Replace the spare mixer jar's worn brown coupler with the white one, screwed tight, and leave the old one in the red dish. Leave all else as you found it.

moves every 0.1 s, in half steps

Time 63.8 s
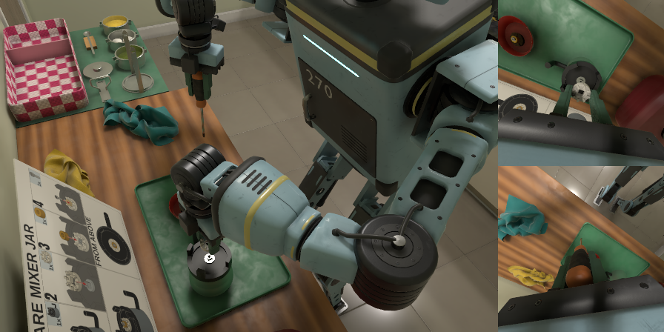C547 R474641438500600500595500467029e452590511 L483671355500600500562500421032e547611311

L500506500
L500514500
L498526499e499506502
L498536499
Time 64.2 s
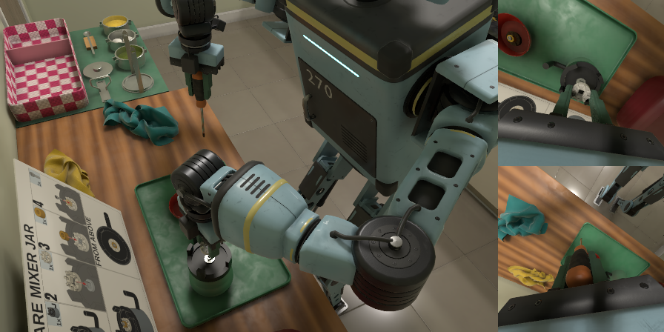C547 R474641438500600500595500467029e452590511 L482675354500600500562500421032e547612311

L499538497
L501538498
L500528500
L500522500
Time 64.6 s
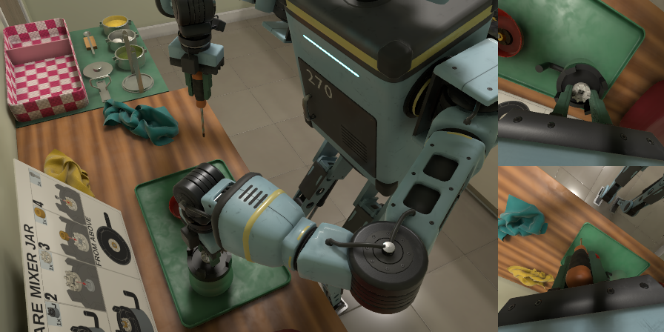C547 R474641438500600500595500467029e452590511 L483682354500600501562500421032e547616312

L498516499
L500514500
L500514500
L498508499
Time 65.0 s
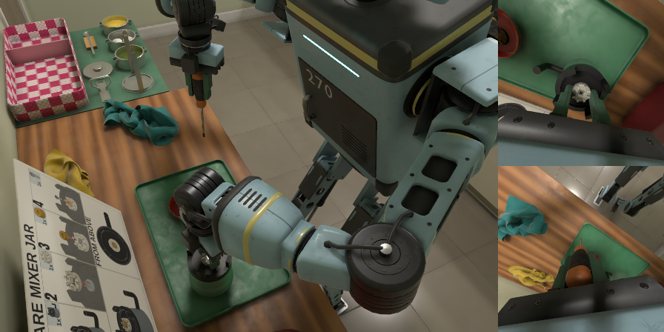C547 R474641438500600500595500467029e452590511 L482684354500600500562500421032e547617312

hold
hold
hold
L500504500500500500510
L500504500500500500509
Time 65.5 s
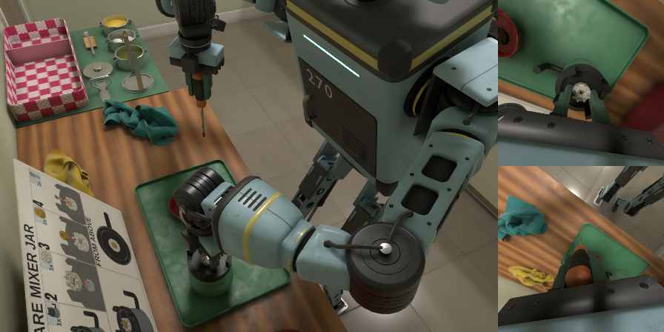C547 R474641438500600500595500467029e452590511 L482685354500600500562500421033e547617312

hold
hold
hold
hold
L500496500
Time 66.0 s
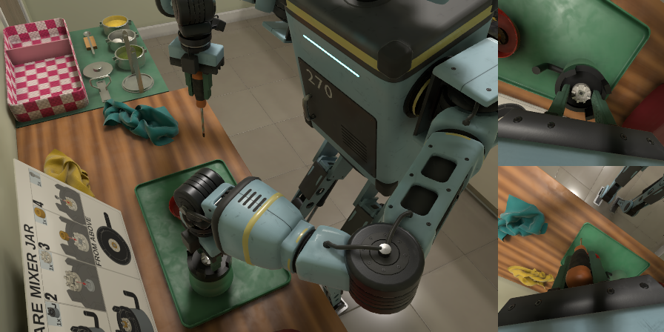C547 R474641438500600500595500467029e452590511 L482685354500600500562500421041e547617313

L500484500
L499470502500498500500
L494460517500486500500
L487458536500470500500
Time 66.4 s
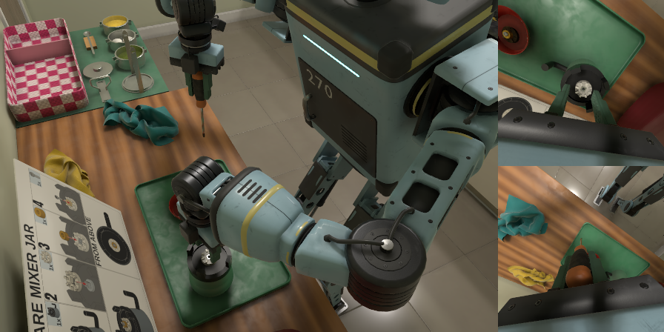C547 R474641438500600500595500467029e452590511 L481678357500600500567500426041e546615313

L477470558500448500500e460486530
L471486575500430500500e446494543
L467496584498422499500
L465498588498420499500
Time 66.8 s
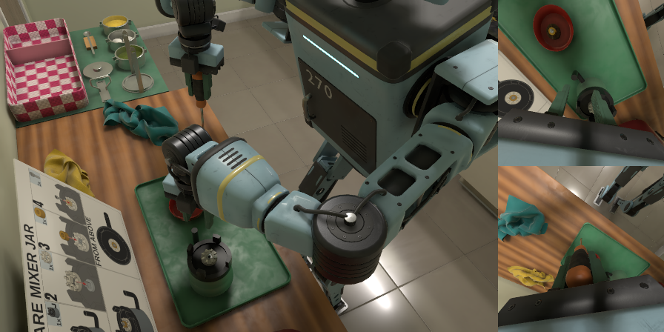C547 R474641438500600500595500467029e452591511 L475675374500600500595500470041e536614321

L465498588500420500500
L466500586499420502500
L467506584499424502500
L471516577500434500500e462510566
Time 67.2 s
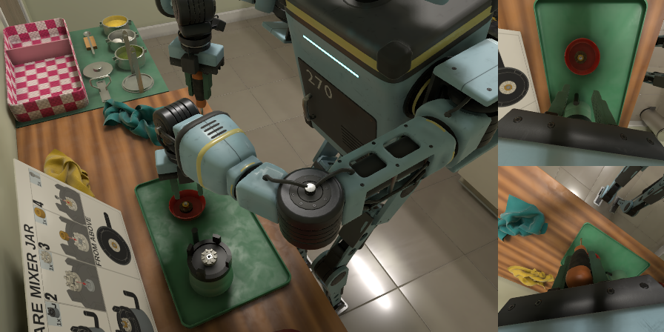C547 R474641438500600500595500467029e452591511 L468676392500600500596500528041e525616336

L476536561500454500500
L481554544500476500500
L489552528502490501500
L493536514
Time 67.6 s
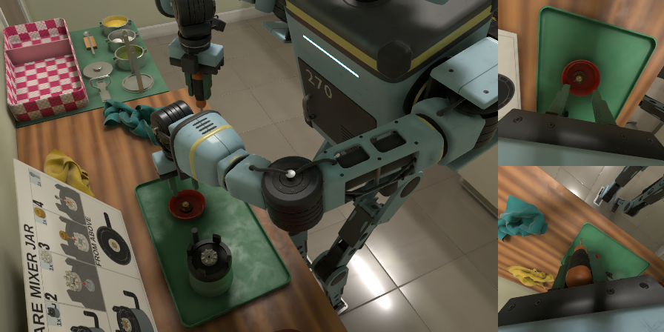C547 R474641438500600500595500467029e452591511 L465686401500600500590500544041e521622347

L497518505
hold
hold
L498510499500500500489
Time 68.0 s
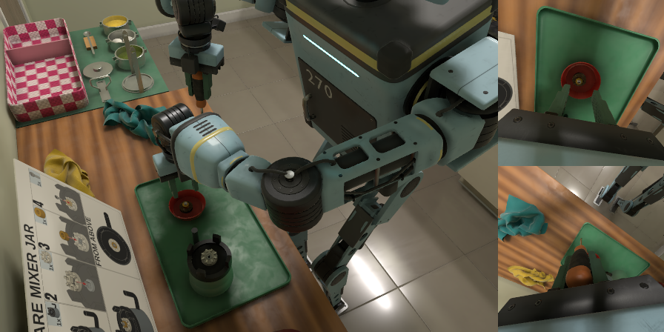C547 R474641438500600500595500467029e452590511 L465687402500600500590500543040e521623348

L496522498
L496534498
L496540498
L497540496
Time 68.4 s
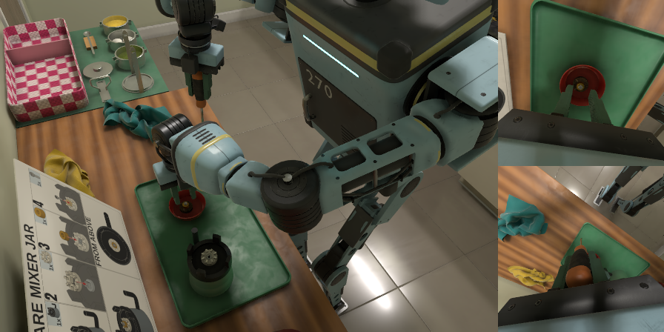C547 R474641438500600500595500467029e452590511 L464695401500600500590500543030e521626350

L498534499
L500524500
L500516500
L500508500
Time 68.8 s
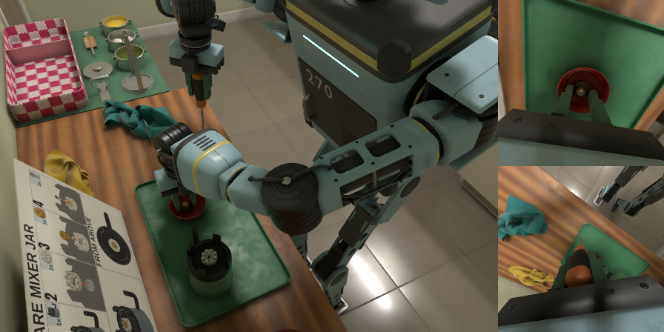C547 R474641438500600500595500467029e452590511 L464699401500600500590500544030e521630351

hold
L500500500
hold
L500500500500500500470
hold
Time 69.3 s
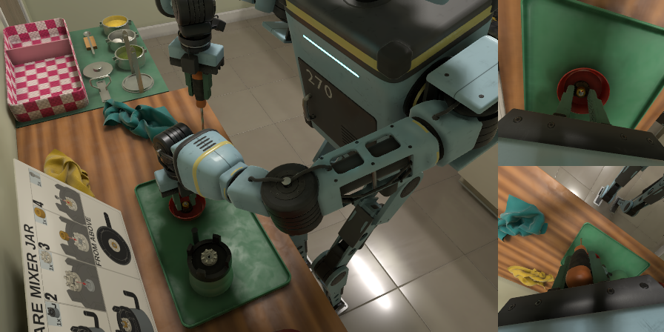C547 R474641438500600500595500467029e452590511 L464700401500600500590500543027e522630351

hold
hold
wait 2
L500496500
L500490500
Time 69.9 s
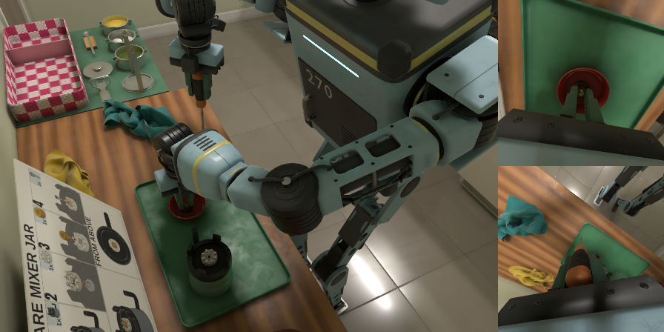C547 R474641438500600500595500467029e452591511 L464700401500600500590500543015e521630351

L500478500e495482496
L500466500
L500446500
L500430500
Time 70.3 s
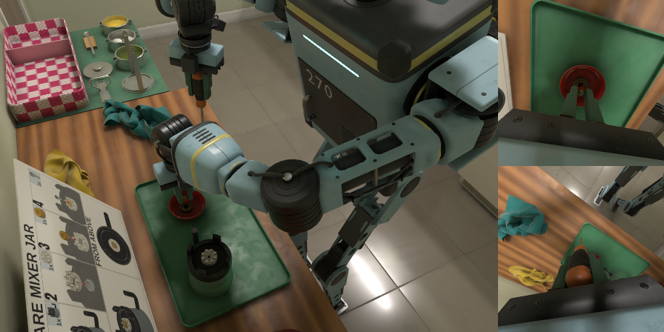C547 R474641438500600500595500467029e452590511 L464692401500600500590500543015e521625349

L502418496
L505422489
L514440467
L525458441e524472440
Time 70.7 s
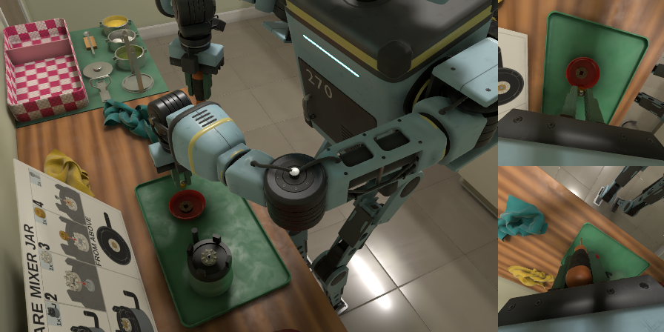C547 R474641438500600500595500467029e452590511 L465676398500600500590500544015e521618344

L536480415
L543492399
L546498393
L545500395
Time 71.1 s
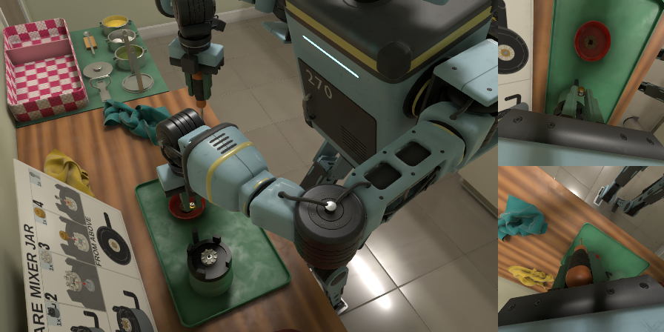C547 R474641438500600500595500467029e452591511 L472673380500600500590500544015e532616326

L543500399e565492431
L540500406e563488441
L529500430
L519500456
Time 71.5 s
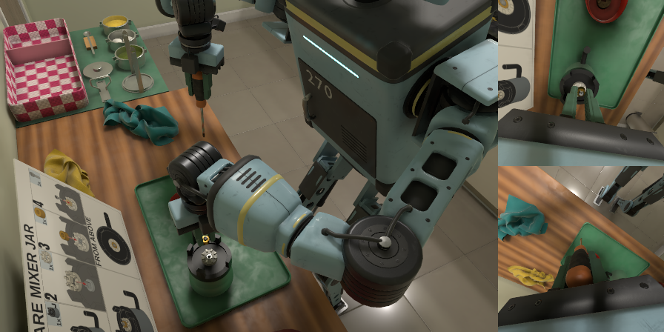C547 R474641438500600500595500467029e452591511 L481673357500600500590500544015e546614313

L509500480
hold
hold
hold
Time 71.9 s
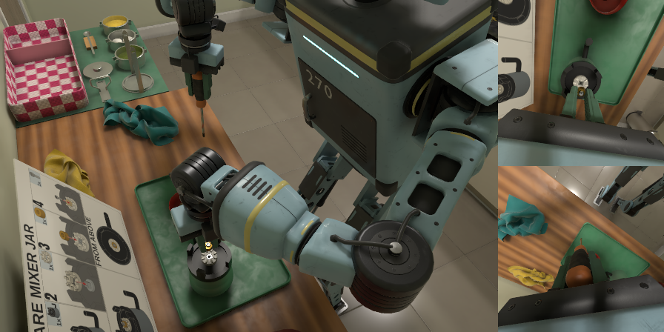C547 R474641438500600500595500467029e452591511 L483673355500600500590500543015e548614311

L498506499499500502500
L498512499
L501520498
L501524498
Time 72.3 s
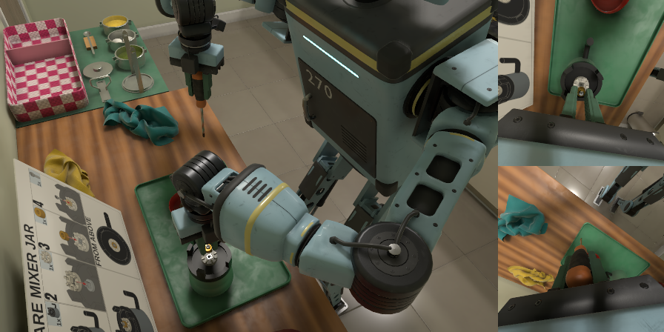C547 R474641438500600500595500467029e452591511 L482676354500600500590500543015e548615312

L501524498
L500520500
L500516500
L500514500
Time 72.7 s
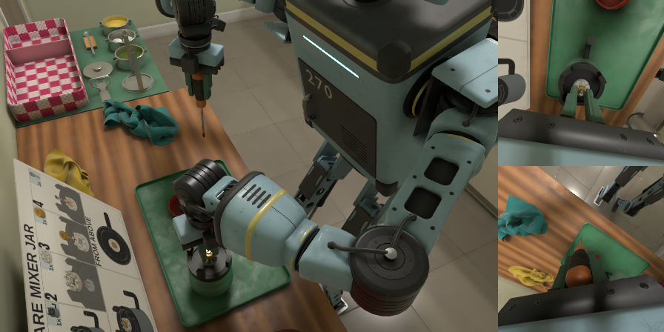C547 R474641438500600500595500467029e452591511 L483680354500600500590500543015e548618312

L500510500
L500506500
hold
hold
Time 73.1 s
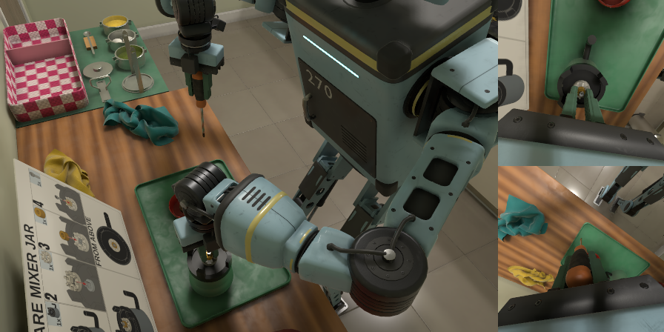C547 R474641438500600500595500467029e452591511 L483682354499600500590501543015e548619312

L500500500500500500529
hold
hold
hold
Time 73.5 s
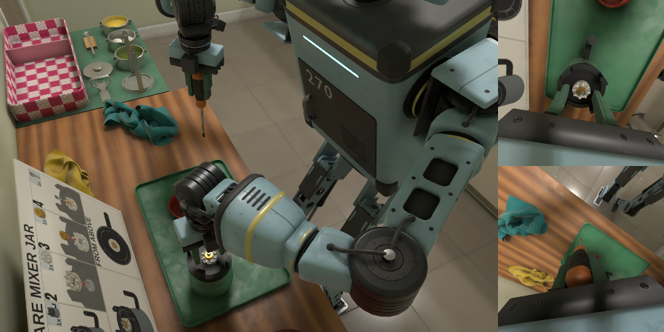C547 R474641438500600500595500467029e452591511 L483682354499600500590501543044e548619312

hold
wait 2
L500496500
L500492500
L500480500
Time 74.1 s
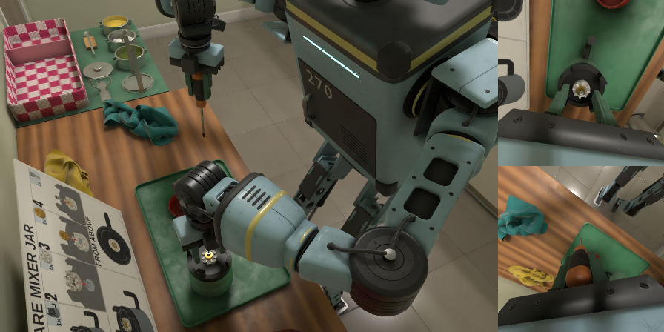C547 R474641438500600500595500467029e452591511 L483681354499600500590501543044e548618312

R501500498500502500500 L502468501
R502498481500510500500 L505456503505498503500
R504496458500522500500 L513450506512496508500
R509496425500540500500 L526454510522494515500e554488466
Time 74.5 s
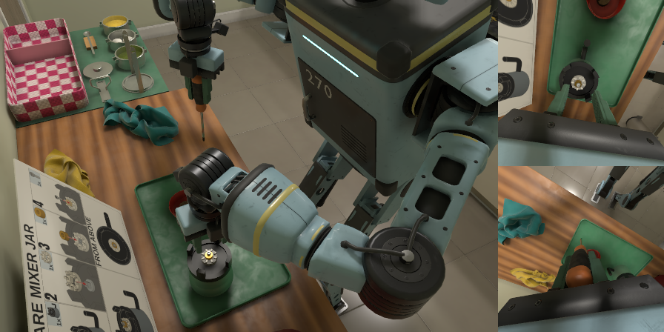C547 R474641431500600500590500456029e450590506 L484670355495600506589502545044e551615309

R515494399500554500500 L538462513532490522500
R515492383500562500500 L544468514539486525500
R517492380498564499500e506478379 L549470519544486529500
R518494378497566501500e516476382 L549468519545486530500
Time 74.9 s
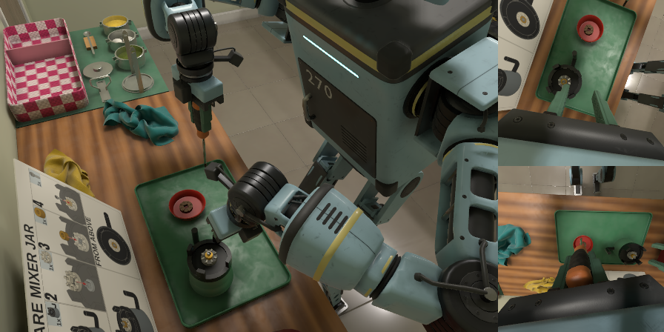C547 R477639409501600501565500424029e449586481 L493664358477593530584503554044e571617300

R515492379497566501500e525478386 L549466519544486529500
R515492379497566501500 L547466518542486529500
R515492379499566502500 L544468514538488527500
R515492379500566500500 L533476509530492521500
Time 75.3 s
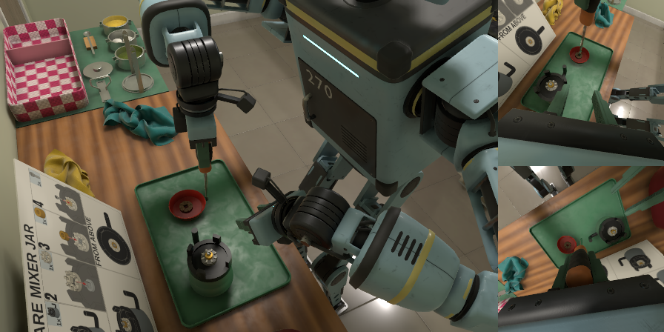C547 R481638379500600501514501401029e456582455 L504656362453570554577502564044e597620297

R512492380498566499500 L521484508520494514500
R512498391497558501500 L509494504
R510504408497548501500 L502498501
R506512436497530501500
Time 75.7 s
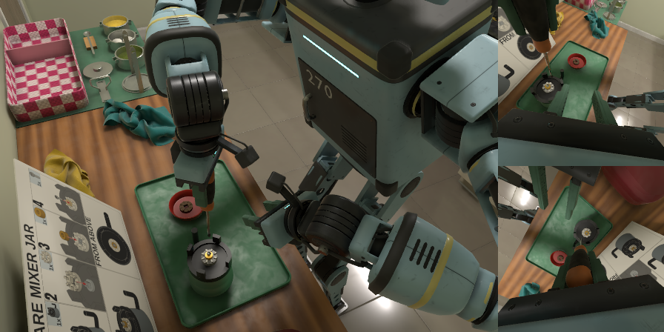C547 R483637359501600501476501403029e469583434 L506654363450565557576501565044e604619297

R502518463497514501500
R500518482
R500512491
hold
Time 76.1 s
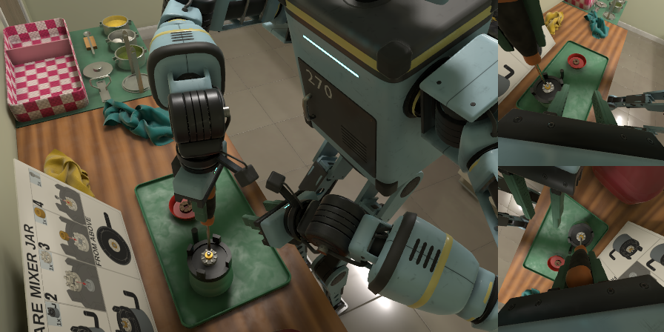C547 R483641353500600500470500405029e472586429 L506654363450565557576501565044e604619297

hold
hold
hold
R498508504
R497518505
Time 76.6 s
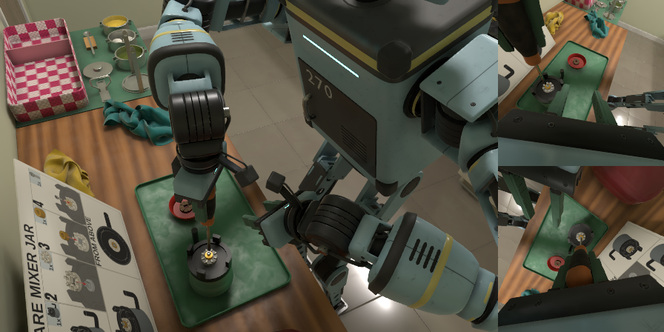C547 R483642353500600500470500405029e472586430 L506654363450565557576501565044e604619297

R498520504
R500516500502508501500
R500510500502546501500e505494498
R500504500500586500500e504486500
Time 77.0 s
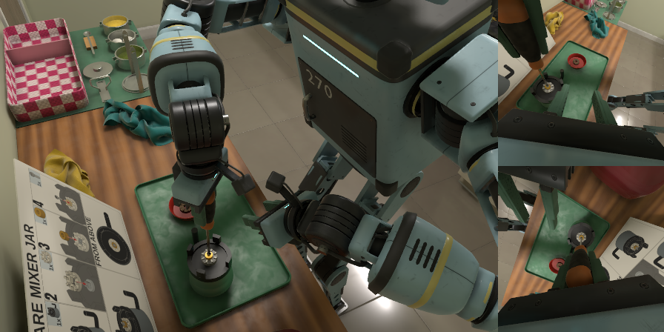C547 R483645354500600500456500410029e472587430 L506654363450565557576501565044e604619297

R499504502500604500500
R497504501500606500500
R497504501500608500500
R499504502502608501500
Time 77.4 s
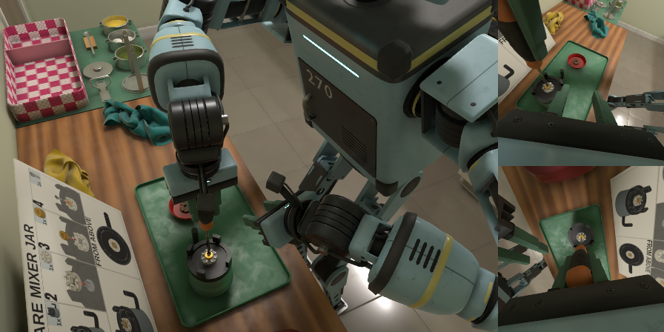C547 R483645354501600500405501468029e472584430 L506654363450565557576501565044e604619297

R500504500502608501500
R499504502502610501500e511480496
R499504502502610501500
R499504502502608501500
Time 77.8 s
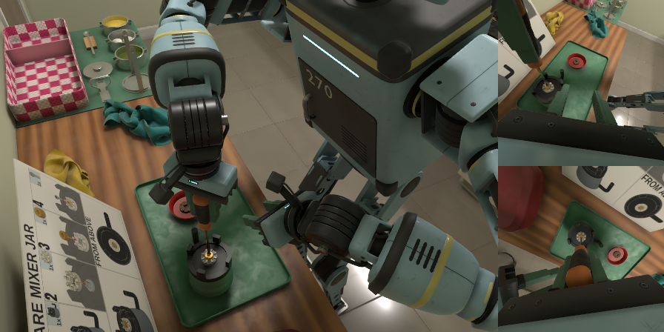C547 R483645354501600500408501538029e474581430 L506654363450565557576501565044e604619297

R499504502502608501500
R499504502502608501500
R499504502502608501500
R499504502502608501500
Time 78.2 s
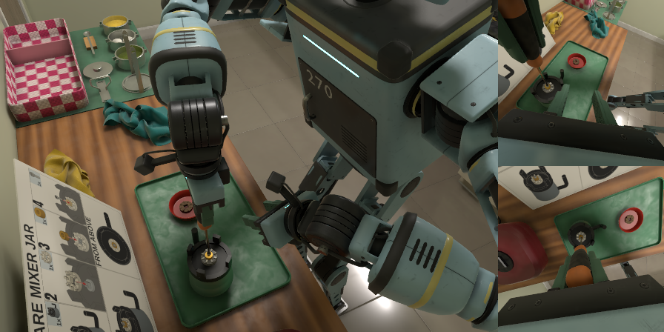C547 R483645354501600499475501597029e475578429 L506654363450565557576501565044e604619297

R499504502502608501500
R499504502502608501500
R499504502502608501500e520476494
R499502502502600501500
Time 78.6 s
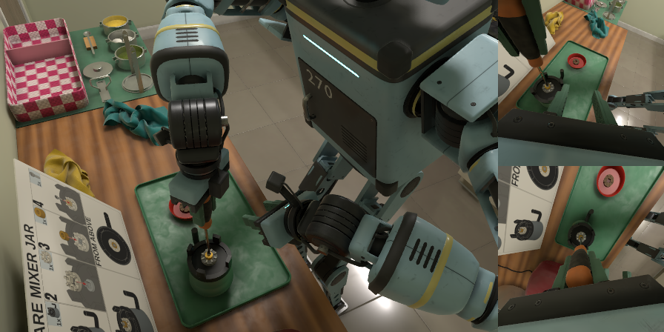C547 R483645354501600499553500585029e478574429 L506654363450565557576501565044e604619297

R499494502502562501500
R499484502502514501500
R499484502502456501500
R500490500500408500500
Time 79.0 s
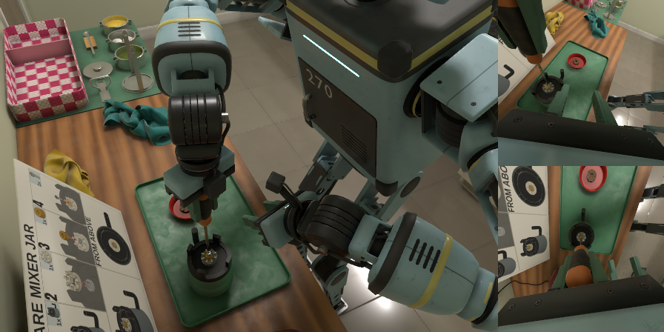C547 R483643354500600500570500572029e479572429 L506654363450565557576501565044e604619297

R498498499500388500500
R498498499500384500500
R500500500502384501500
R500500500502386501500
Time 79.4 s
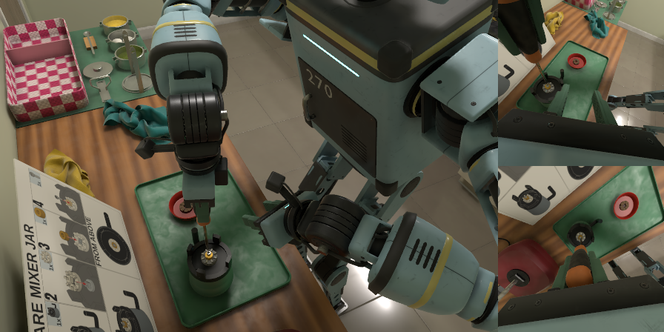C547 R483643354500600500493500600029e476576429 L506654363450565557576501565044e604619297

R501500498500386500500
R501500498500384500500
R500500500500384500500
R502500501500384500500
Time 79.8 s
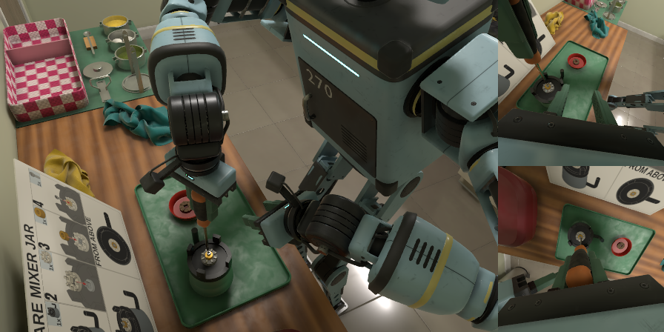C547 R483643354500600500419500558029e474580430 L506654363450565557576501565044e604619297

R502500501500384500500
R500500500500384500500
R500500500500386500500
R500500500502384501500e499508497
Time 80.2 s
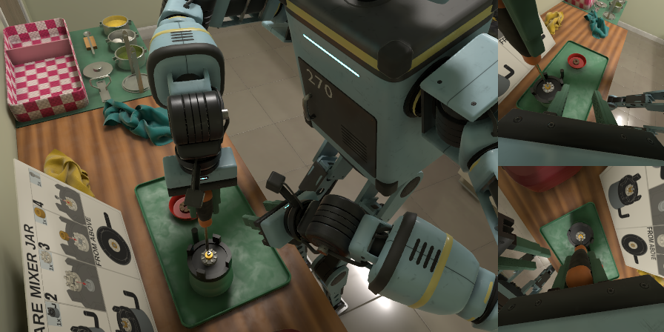C547 R483643354500600500406500465029e472584430 L506654363450565557576501565044e604619297

R503500499502384501500
R503500499500384500500
R500500500500384500500
R499500502502384501500
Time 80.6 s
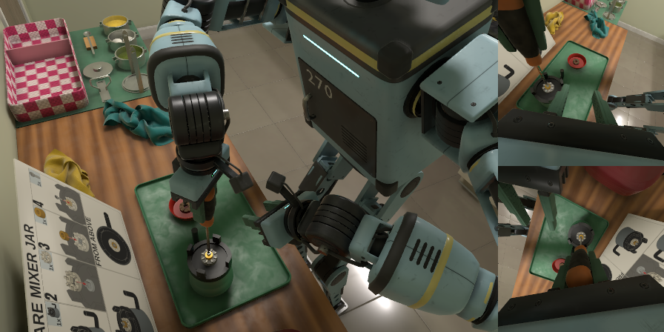C547 R483643354500600500467500406029e472586430 L506654363450565557576501565044e604619297

R499500502502384501500
R502500501501384498500
R502500501501384498500
R500500500500392500500
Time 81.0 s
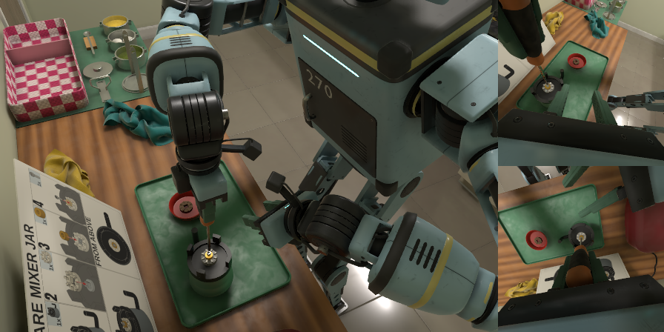C547 R483643354501600500552500415029e471589430 L506654363450565557576501565044e604619297

R500500500500434500500
R500500500500476500500
hold
hold
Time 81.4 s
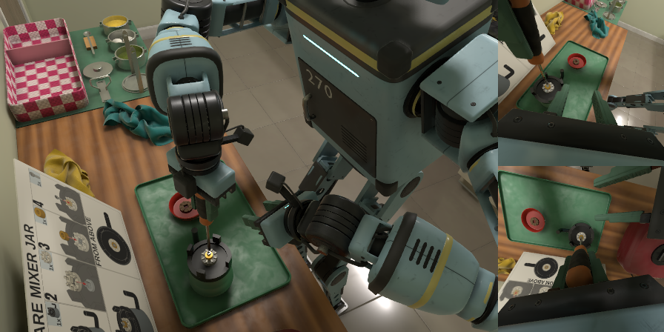C547 R483643354500600500575500434029e471590430 L506654363450565557576501565044e604619297

R500504500
R498508499
R498514499
R500514500500508500500
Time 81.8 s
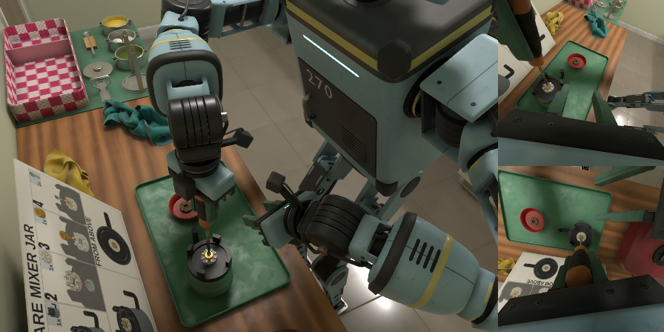C547 R483644354500600500575500434029e471591430 L506654363450565557576501565044e604619297

R500510500500548500500e501496498
R500504500500592500500e503488499
R500504500500612500500
R500504500500616500500
